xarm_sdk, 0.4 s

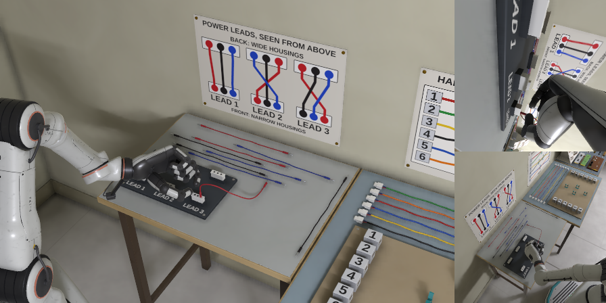R 598 76 843, 37 -85 -37, 92 38 5, 5, tips 24 48 154, 25 86 157, 9 62 104, -14 59 91, -31 57 82. Base. Camera -66 -1007 2030, 45 62 -64, 78 -62 -6
arm.set_servo_cartesian([597.8, 75.9, 843.3, 172.9, 68.0, 106.1])
arm.set_gripper_position(30)
arm.move_thumb(23.9, 48.0, 154.4)
arm.move_index(25.1, 86.5, 157.0)
arm.move_middle(8.6, 61.6, 103.7)
arm.move_ring(-14.1, 58.7, 90.9)
arm.move_little(-31.2, 56.8, 81.7)
base.move(0.0, 0.0, 0.0)

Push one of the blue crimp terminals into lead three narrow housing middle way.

arm.set_servo_cartesian([617.2, 104.4, 896.7, 177.5, 50.8, 110.4])
arm.set_gripper_position(28)
arm.move_thumb(24.0, 48.1, 154.3)
arm.move_index(25.0, 86.2, 156.8)
arm.move_middle(8.6, 61.6, 105.2)
arm.move_ring(-14.1, 57.9, 92.8)
arm.move_little(-30.2, 55.5, 83.9)
